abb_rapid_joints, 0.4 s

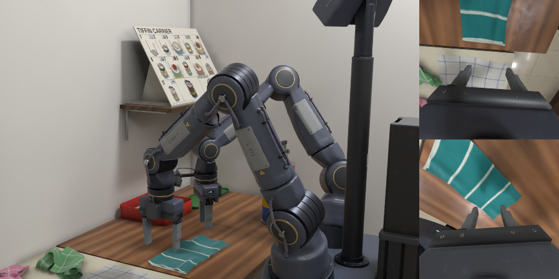R joints -25 40 9 101 -28 54 8, 412 -4 86, 0 0 -100, 70 -72 0, 50. L joints -7 21 -7 111 -23 51 -76, 414 232 99, 0 -1 -100, -100 2 0, 79. Torso joints 467. Base. Camera -327 1354 625, 46 -87 -18, -88 -47 1
T_ROB_R: MoveAbsJ [-25.3,39.8,8.8,101.3,-28.2,54.2,8.2], vmax, fine, tool0;
T_ROB_R: g_MoveTo 50.3;
T_ROB_L: MoveAbsJ [-6.8,20.7,-6.8,111.0,-22.6,51.0,-75.8], vmax, fine, tool0;
T_ROB_L: g_MoveTo 78.7;
Set_torso [466.6];
Set_base [0.0,0.0,0.0];

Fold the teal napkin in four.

T_ROB_R: MoveAbsJ [-30.0,42.0,5.2,97.4,-24.5,55.4,23.6], vmax, fine, tool0;
T_ROB_R: g_MoveTo 58.2;
T_ROB_L: MoveAbsJ [-4.0,18.9,-7.2,107.3,-21.9,55.0,-80.9], vmax, fine, tool0;
T_ROB_L: g_MoveTo 91.7;
